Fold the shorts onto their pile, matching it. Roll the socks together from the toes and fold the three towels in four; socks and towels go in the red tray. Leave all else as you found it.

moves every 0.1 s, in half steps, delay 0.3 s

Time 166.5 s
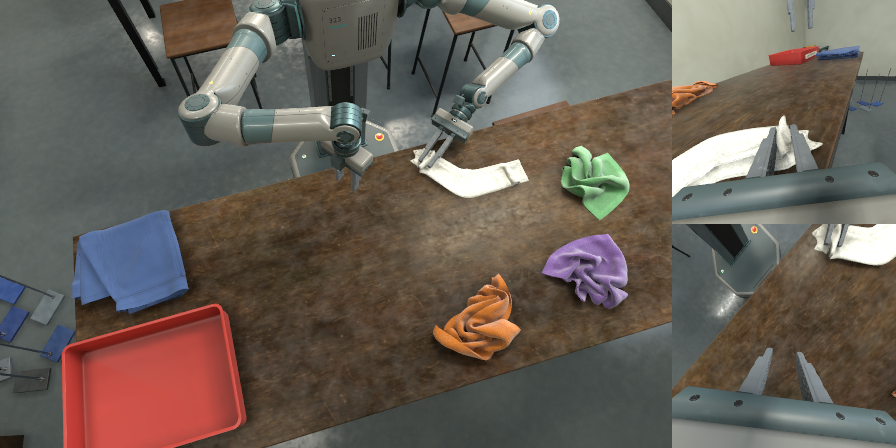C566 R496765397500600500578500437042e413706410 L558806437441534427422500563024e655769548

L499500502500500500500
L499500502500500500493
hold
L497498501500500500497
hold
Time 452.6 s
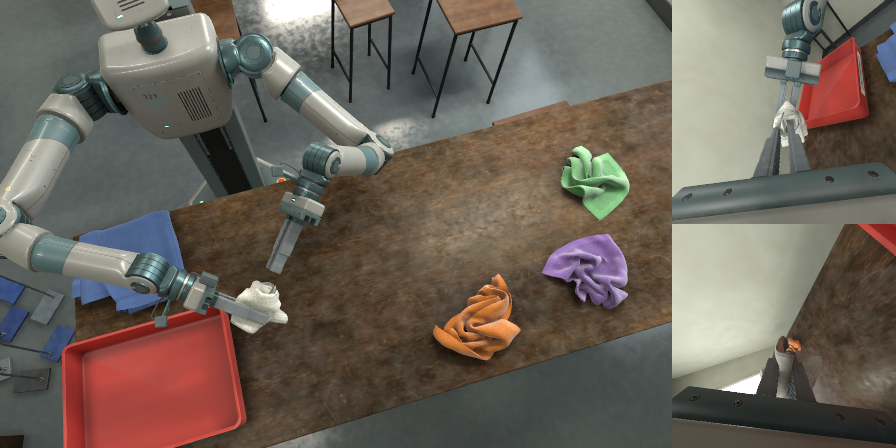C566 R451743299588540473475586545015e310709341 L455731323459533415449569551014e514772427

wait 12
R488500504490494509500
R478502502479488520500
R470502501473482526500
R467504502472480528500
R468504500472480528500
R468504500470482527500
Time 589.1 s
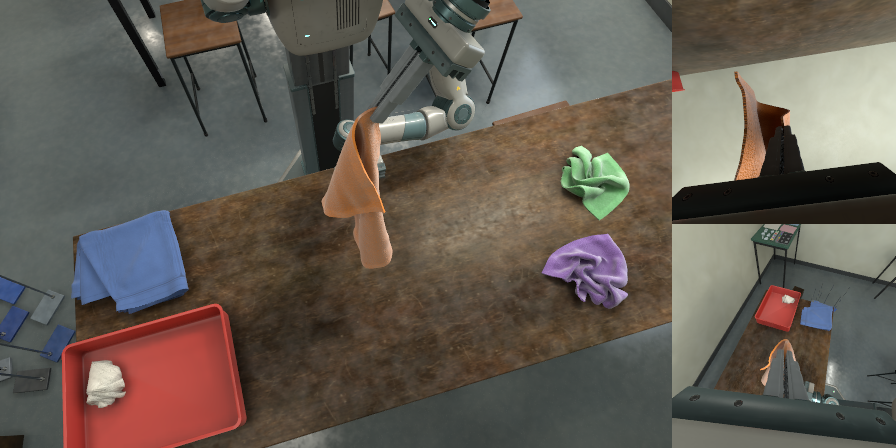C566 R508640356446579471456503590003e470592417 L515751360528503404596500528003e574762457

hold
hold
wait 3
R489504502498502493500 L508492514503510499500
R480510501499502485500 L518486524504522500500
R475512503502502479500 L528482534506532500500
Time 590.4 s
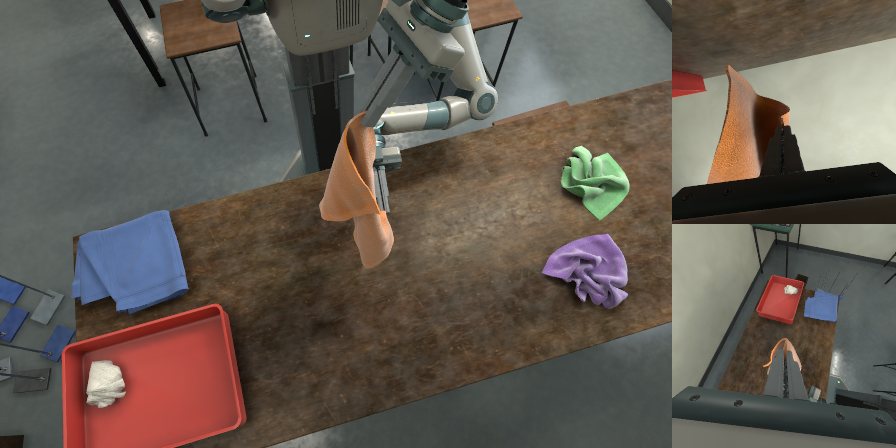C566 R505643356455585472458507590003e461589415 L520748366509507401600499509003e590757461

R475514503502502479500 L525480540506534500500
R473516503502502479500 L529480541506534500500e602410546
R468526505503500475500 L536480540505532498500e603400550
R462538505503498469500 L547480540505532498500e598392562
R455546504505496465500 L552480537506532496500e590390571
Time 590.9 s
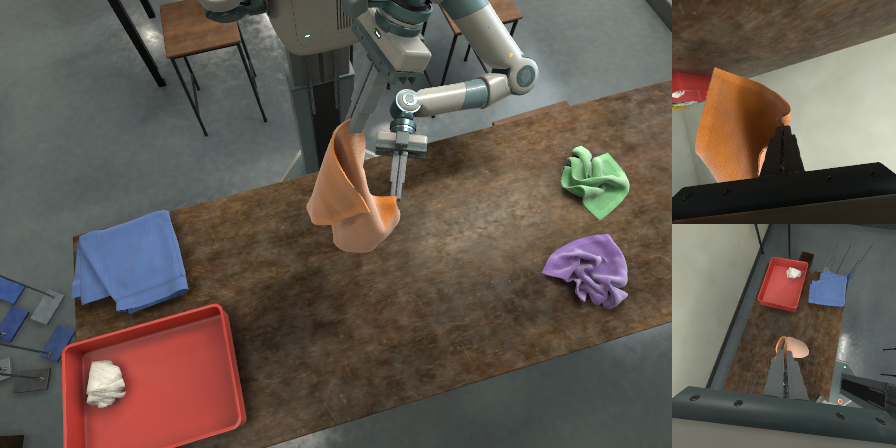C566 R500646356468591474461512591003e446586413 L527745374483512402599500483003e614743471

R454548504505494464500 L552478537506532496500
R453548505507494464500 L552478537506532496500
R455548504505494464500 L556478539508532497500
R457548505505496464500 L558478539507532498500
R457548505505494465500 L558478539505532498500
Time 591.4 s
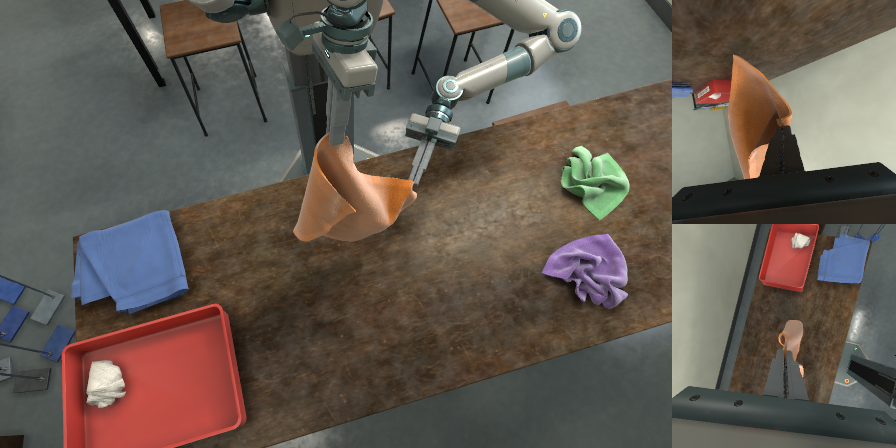C566 R491656356492597476462519591003e422586409 L538740383461517410592499460003e635720485

R457546505505494465500 L555480541506532496500
R457544505507494466500 L551480539506530496500
R466536506506496472500 L534484528507524494500
R476530508507498481500 L518488515507518492500
R484524509505500487500 L504490506505514491500
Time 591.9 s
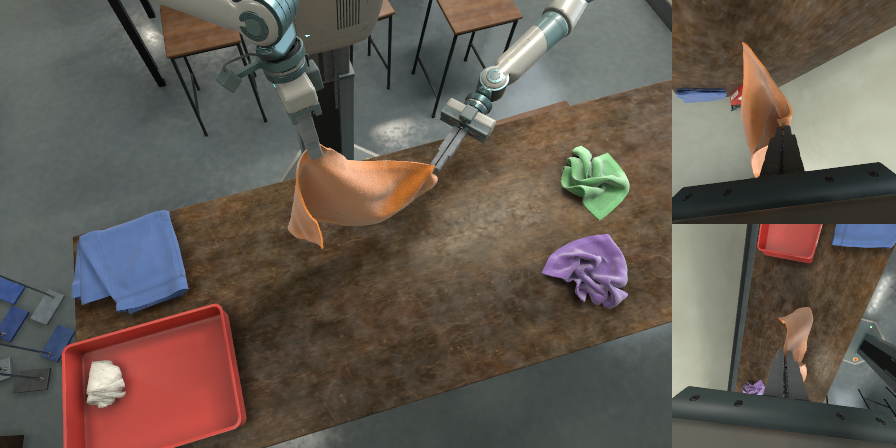C566 R482667357519596481464525590003e394596405 L552736391441523423579499439003e645699503

R488522508506500490500 L505492504506512490500
R488522508507498488500 L504492506508512490500
R487524510507498488500 L503490508509512488500e504444474
R485526511508498486500 L502490507509512488500
R482530512508498484500 L503488508509512487500
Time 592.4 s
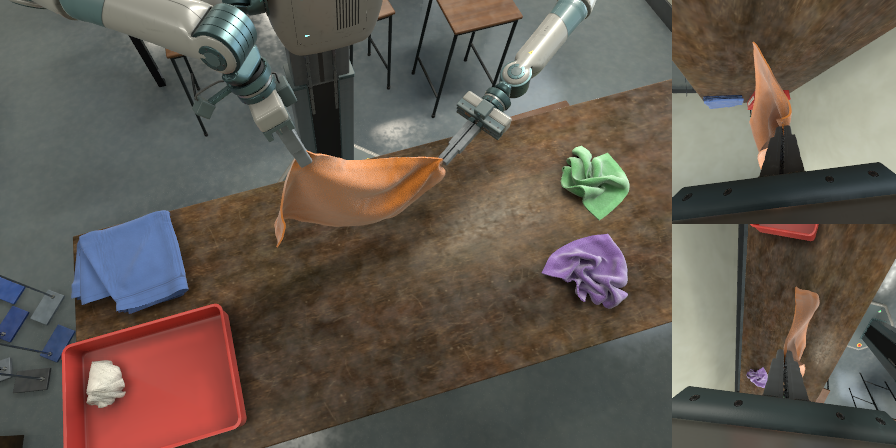C566 R478674358533593486466525591003e379606404 L556734394433530432571498429003e647686505

R478536513510498480500 L506486507511516483500e500448477
R477544515511498476500 L508484507514520480500e500450477
R475548516514498475500 L510482508515522478500e497454473
R474548518514498475500 L509482510515522478500
R474548518514498475500 L511482511515522478500
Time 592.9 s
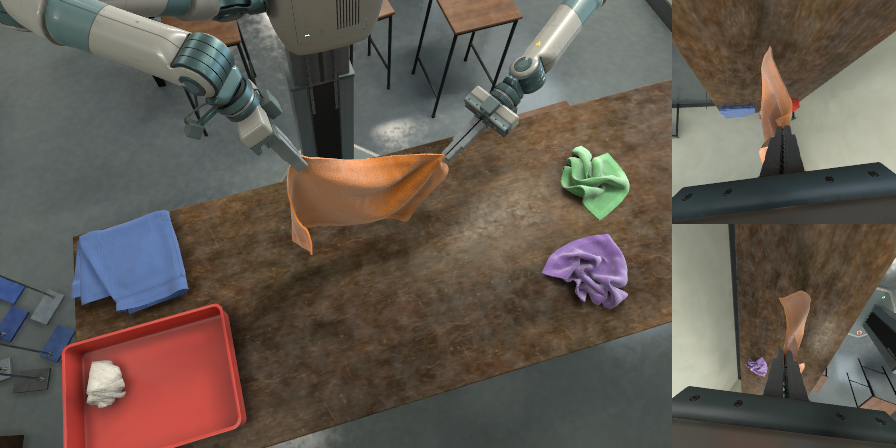C566 R475681360544589493468523592003e369615402 L557731395430542442563497422003e648674501

R474546518514498475500 L513482511515522478500
R474548518514498475500 L513480511517522479500
R475546516514498475500 L510482513515520478500
R480542518512498479500e466558510 L506486513514516475500
R485536518511498483500 L502492516513510471500
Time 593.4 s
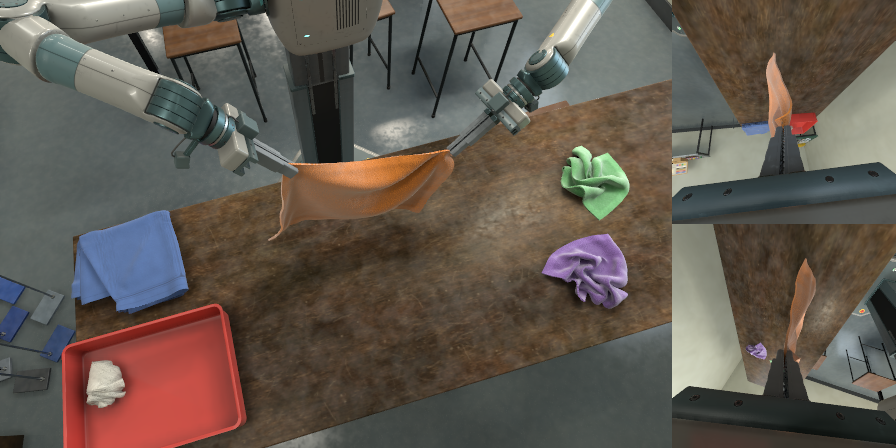C566 R469693364561579504470519594003e355633403 L560728397430560460548498412003e648664496

R486532518509500487500 L502494518512506468500e487462461
R486532520511500487500 L502496518512506468500e487464461
R488534521511500487500 L502496516512506468500e484456457
R488534519511500487500 L503496514512506470500
R487532516511500487500 L503494514512506468500
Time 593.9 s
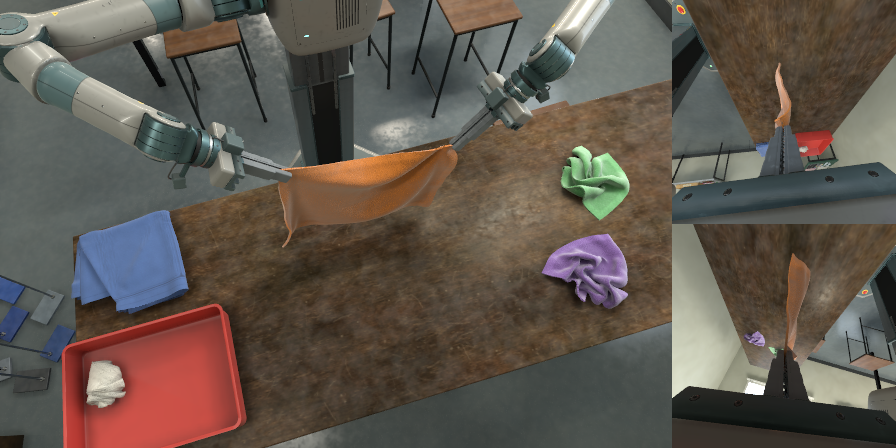C566 R465702367572569512471514595003e347646406 L562726400442577474539499408003e645655488

R486532518509500488500 L502494516510506468500
R486532518509500487500 L502492516510506468500e473456449
R486532520509500487500 L504492519510504468500e473466449
R486532518511500487500 L504492517512504468500
R488532519511500487500 L504492517512506468500
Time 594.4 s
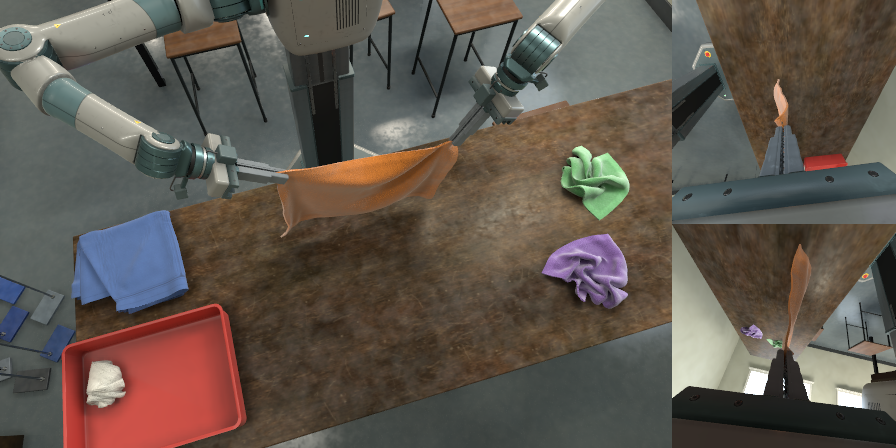C566 R462710371578560517472509595003e342655408 L562725403462591484535498406003e641645479

R488532519511500487500 L503492514512506470500
R486532518511500487500 L504492517512506470500
R486532518511500489500 L504490517512506468500
R489530517509500488500 L504490517512506470500
R493518512 L504492512506504479500
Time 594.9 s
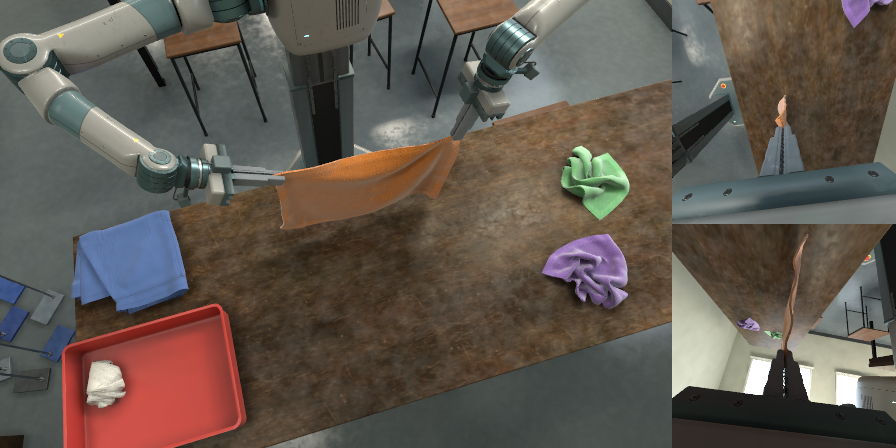C566 R460718374584550522472504596003e339663411 L563724406484599494531499405003e634635468

R497508507503500497500
hold
L503500503
hold
hold
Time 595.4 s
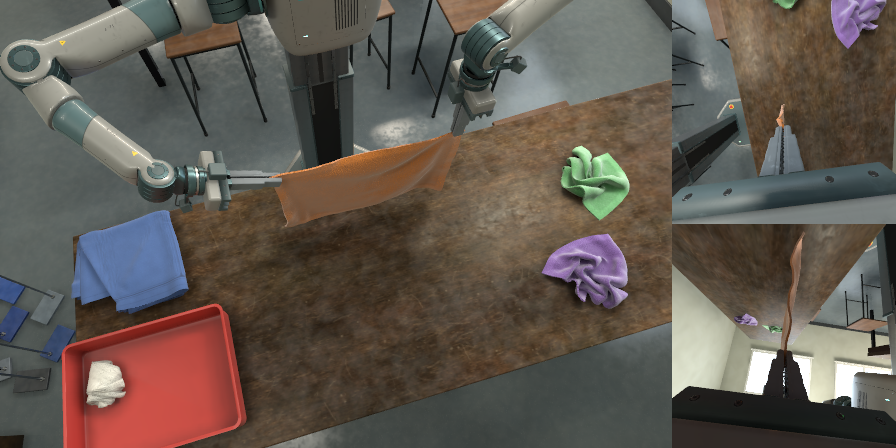C566 R457723376587543525472501596003e337668413 L563722408501600499528499404003e626627459

hold
R501496503 L500498504
R503496503
L502500505
hold
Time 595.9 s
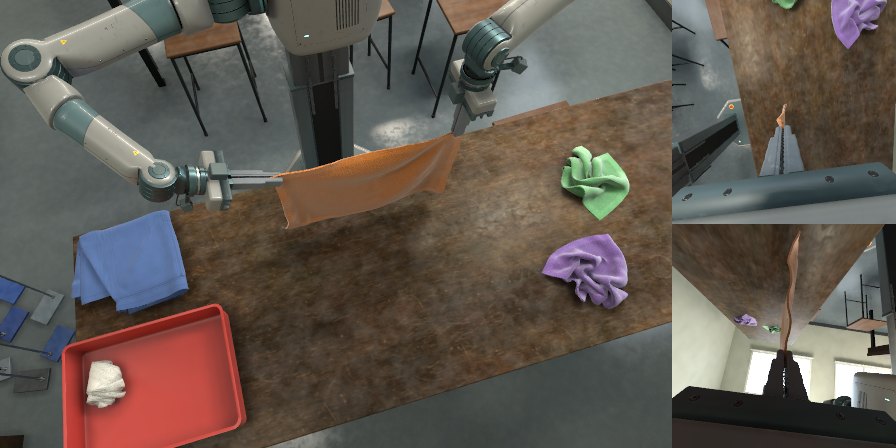C566 R458723376586544525472500596003e337668413 L564722408501600499528499404003e626627459

hold
hold
hold
hold
hold
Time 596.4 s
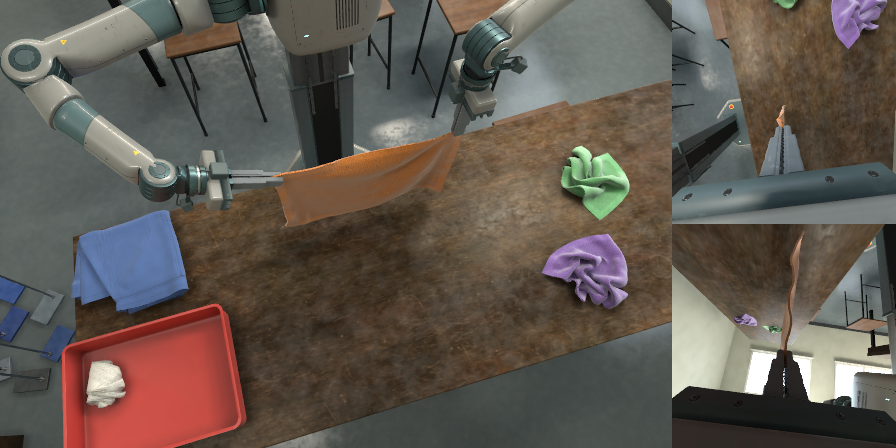C566 R458722377586544525472500596003e337668413 L564723408501600499528499404003e626627459

hold
hold
hold
hold
hold
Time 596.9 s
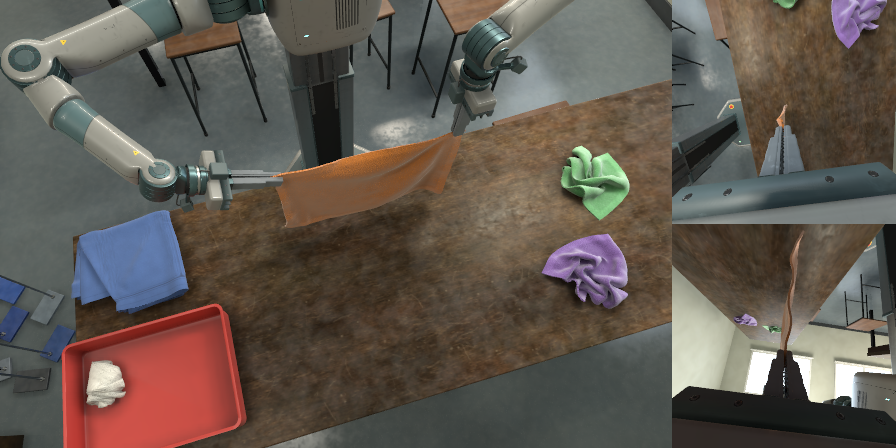C566 R458722377586544525472500596003e337668413 L564723408501600499528499404003e626627459

hold
hold
hold
hold
hold
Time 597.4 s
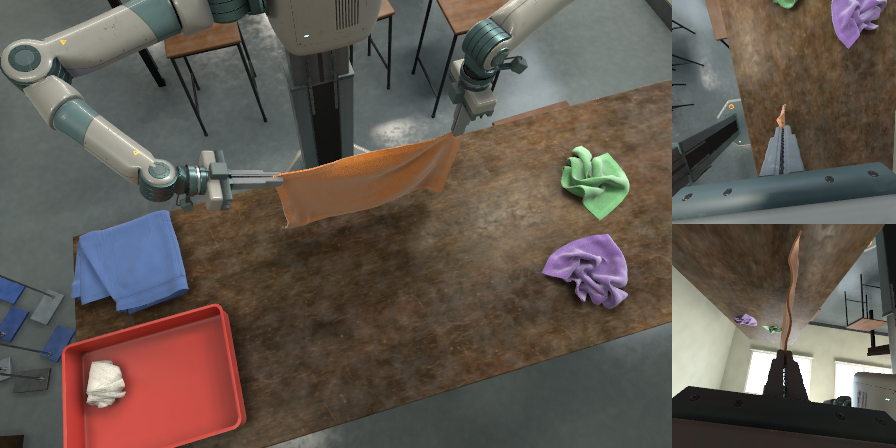C566 R458722377586544525472500596003e337668413 L564723408501600499528499404003e626627459

hold
hold
hold
hold
hold
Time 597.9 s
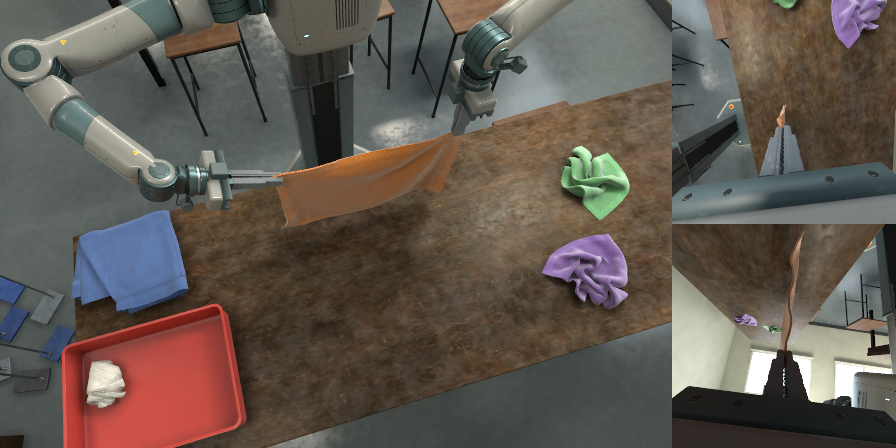C566 R458722377586544525472500596003e337668413 L564723408501600499528499404003e626627459

hold
R500522500499500502500 L504520500
R498546495499500504500 L507542498e502520484
R497564492 L510558495
R498568489500500506500 L512560492e510544480
R502564484 L512558485e513560477
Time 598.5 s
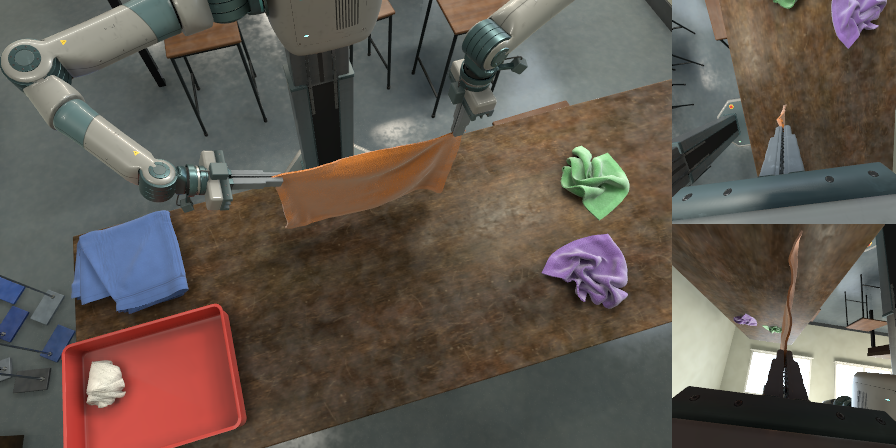C566 R458723376586544525472500596003e337668412 L564723408501600499528499404003e626628459

R506558479499502504500 L510556480499500502500
R509554476 L511554476
R510552474 L510552474
R510548469 L510550469
R509544465 L511546466
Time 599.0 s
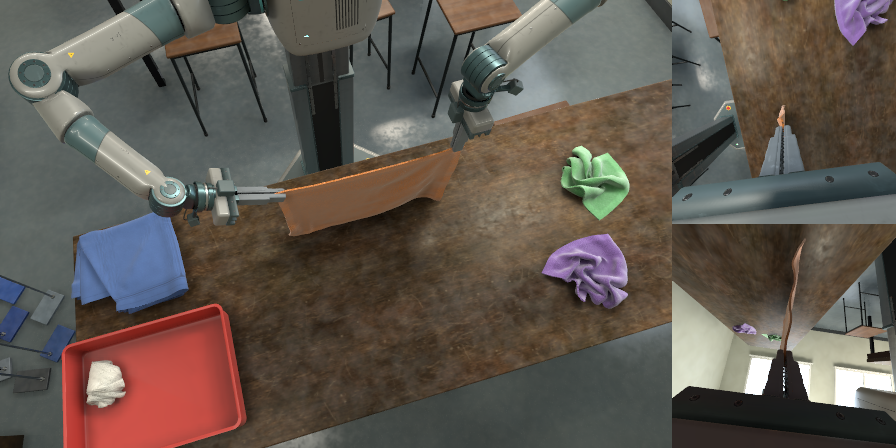C566 R458738373585547525472500596003e341671407 L566737405501600500528500404003e628638454

R510544463e537518461 L513544462
R513542462e543518456 L514542463
R513542462 L514542463
R512542464 L514542465e483524468
R512542464 L512542464e483524468
